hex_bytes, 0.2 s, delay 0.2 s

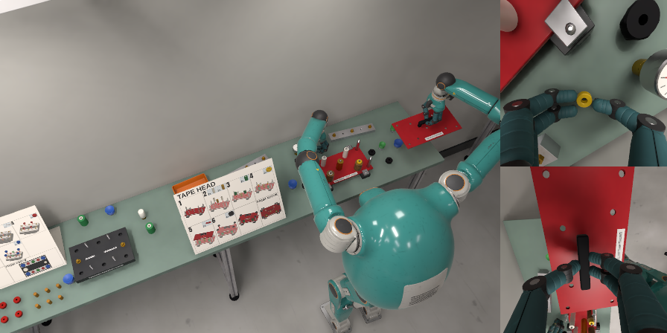R 726 1576 1273, 0 100 0, 38 0 -93, 9, tips 0 -12 144, 12 13 146, -12 14 146. L 241 1773 1263, -2 100 0, -93 -2 38, 19, tips 0 20 130, 12 -16 130, -12 -15 130. Base. Camera 2639, -3 83 55, 100 4 0

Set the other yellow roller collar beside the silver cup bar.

800800800800800800FFF8008008008008008008008008008057FA6F28007FF873C81800800800800800800800800800800800800
